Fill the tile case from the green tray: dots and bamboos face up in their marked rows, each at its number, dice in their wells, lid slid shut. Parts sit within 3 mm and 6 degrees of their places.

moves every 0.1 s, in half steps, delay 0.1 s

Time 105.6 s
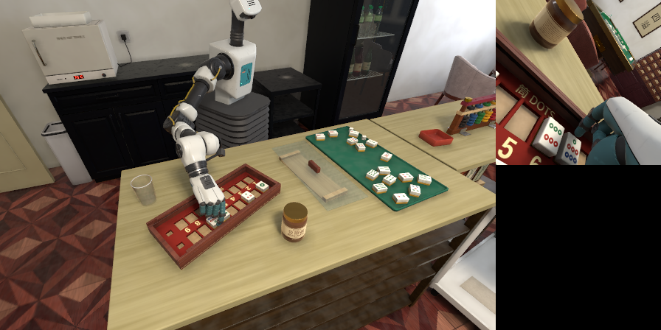C537 R470642380490597478567490427027t514518624i516575626m506545562r490543556l478542551e427613481

R509444511500494500500i499501500m500498507r500499503l501497505
R533444530503482500500m500498508r500498506l501499503
R560454552504470498500m500500506r500499504l500500502
R581472568507462498500m500500504r500500504l500500502
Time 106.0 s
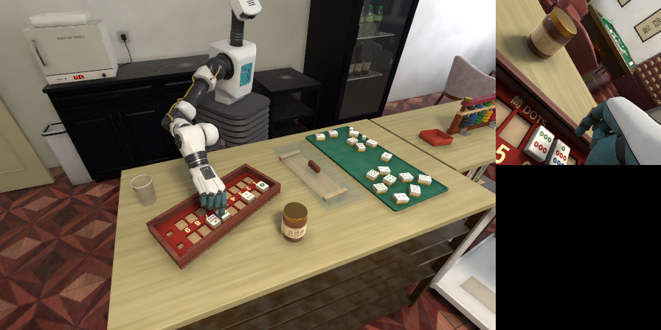C537 R473633383491597478571490430027t514517624i515576626m506543570r490541560l478540555e426610479

R590486577507460498500r500500502
R596496579508458500500m500500501r500500502l500500502
R594496578508458500500r500500502
R597496578510458498500r500500502l501500501
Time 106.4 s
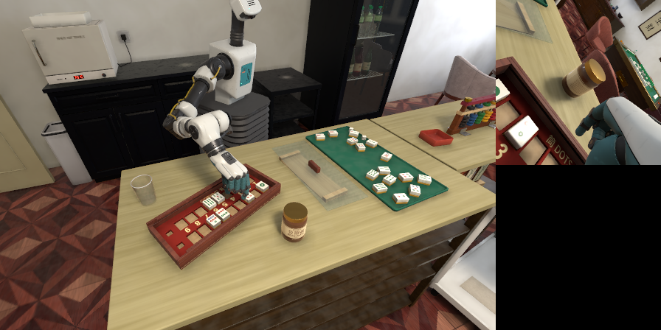C537 R490630397497598481587493451028t514517624i515576626m506543574r490541564l478540558e429612479

R594496578508458497500
R596496579508458497500
R593496576507458498500l500499501
R597496578508458500500
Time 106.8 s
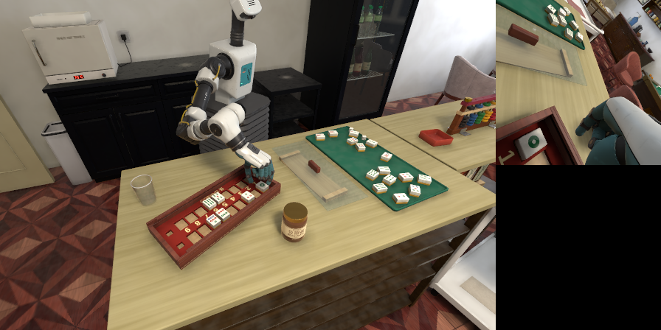C537 R509630412503599486597494477028t514517624i515576626m506543574r490541566l479540559e441619479

R596496576508458500500
R594496575508460500500
R594496578507458498500
R594496578507458498500
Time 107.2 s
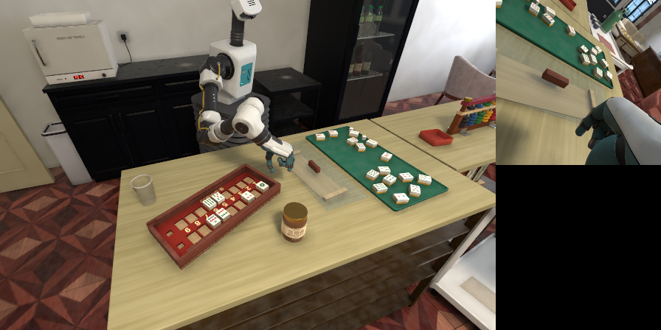C537 R528630427507600493600494505028t514517624i515576626m506543574r490541566l478539560e460624480

R596496579508458500500
R597496578508460500500
R596496576507462498500
R597496578504472498500
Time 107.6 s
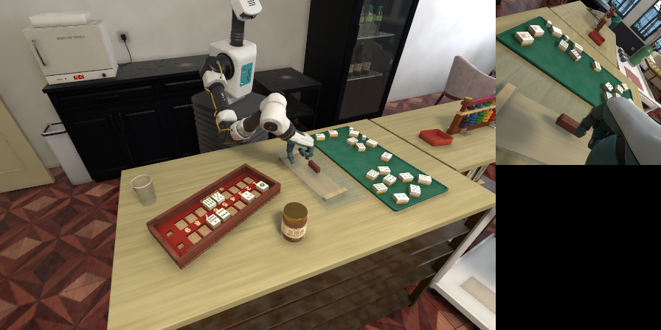C537 R550630444508600502593492536028t514517624i515576626m506543574r490541566l478539560e486624487

R596496579
R596496579
R594496578500500500500
R596498579
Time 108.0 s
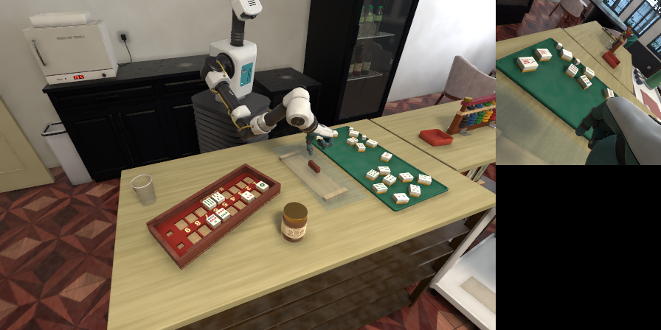C537 R569630459508600504589491544028t514517624i515576626m506543574r490541566l478539560e503624498

R597500580
R596506579
R596510579
R594518578
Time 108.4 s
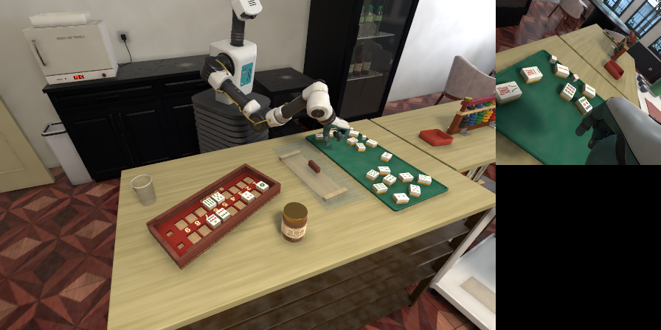C537 R588632474508600504589491545028t514517624i515576626m506543574r490541566l478539560e517620511

R593522576
R588522572
R580520567
R563516555
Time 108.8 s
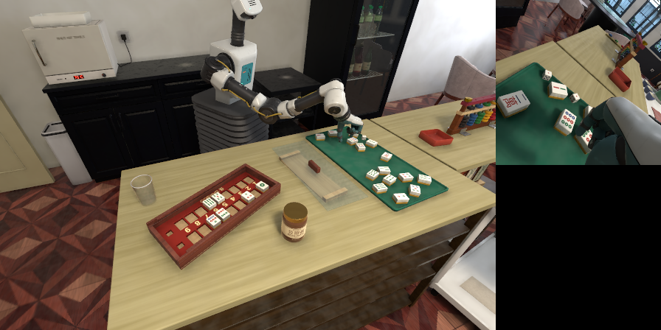C537 R604636487508600504589491545028t514517624i515576626m506543574r490541566l478539560e524617520

R547510540
R525504523
hold
hold
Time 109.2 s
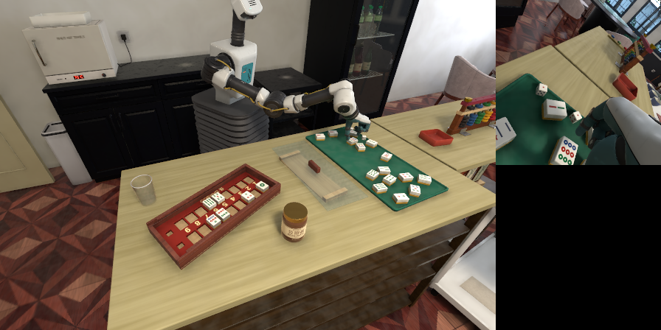C537 R615639496508600504589491545028t514517624i515576626m506543574r490541566l478539560e528612525

R499498501
hold
hold
R499508501t501498500i500502500
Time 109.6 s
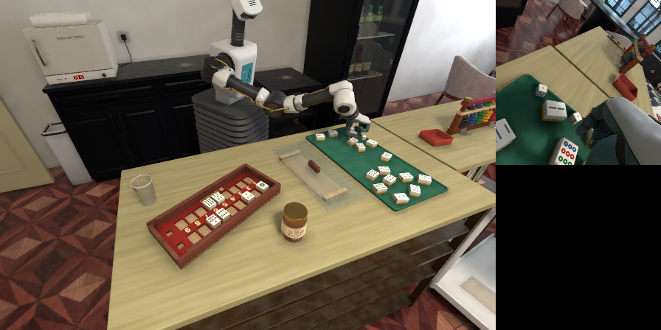C537 R615639496508600504589491545028t514517624i515576626m506543574r490541566l478539560e528612525

R499518501
R499524501
R500518503
hold
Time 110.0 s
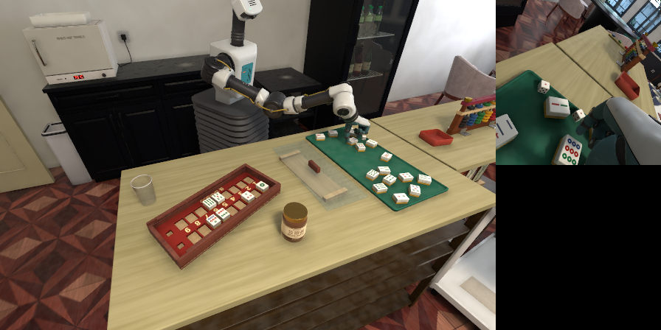C537 R615642495508600504589491545030t515515624i515578626m506543574r490541566l478539560e528613525

hold
hold
hold
R500500503t500506500i500494500
hold
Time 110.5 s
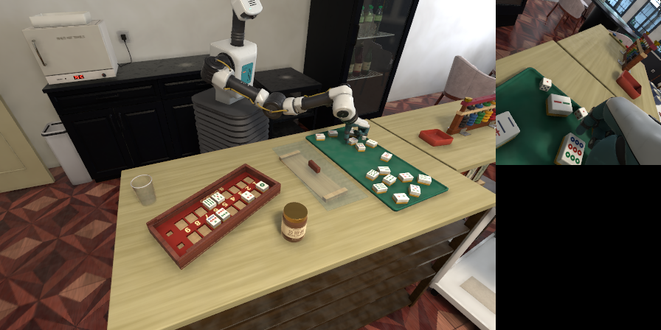C537 R615644496508600504589491545030t515515624i515578626m506543574r490541566l478539560e528614525

Ri500494500
R499494501t500504500i500494500
R497492503t500501500i500497500
R497486503t500507499i501492498m500500499r500500499l501500499
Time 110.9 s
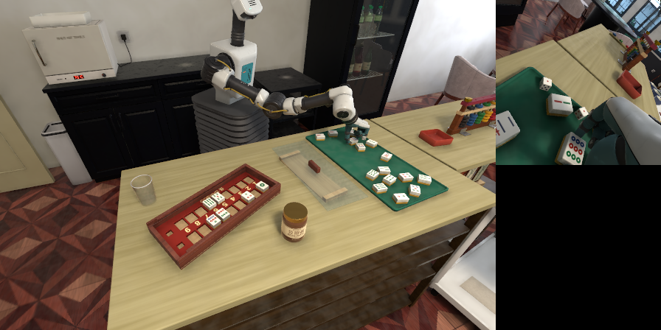C537 R615644496508600504589491545022t515520625i515571626m506543574r490541566l478539560e528614525

R497468503t501513497i502487496m500500497r500500497l501500497
R494448497t501515497i502486497m500500497
R475434483t501516497i501486497m500500497r500500497l501500497
R450436465i501486497m500500497r500500497
